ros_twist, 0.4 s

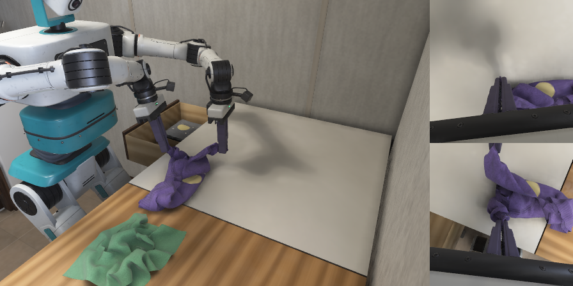R 341 68 867, 27 0 -96, 15 -99 4, 4. L 520 135 866, 5 -1 -100, 6 -100 2, 3. Base. Camera 841 -700 1417, -33 79 -51, 92 38 -1

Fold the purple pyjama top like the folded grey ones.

right_twist: {linear: {x: 0.027, y: -0.061, z: 0.141}, angular: {x: -0.20, y: -0.04, z: 0.50}}
right_gripper: {position: 0.001}
left_twist: {linear: {x: 0.009, y: 0.051, z: 0.142}, angular: {x: -0.07, y: -0.11, z: 0.51}}
left_gripper: {position: 0.000}
cmd_vel: {linear: {x: 0.000, y: 0.000}, angular: {z: 0.000}}
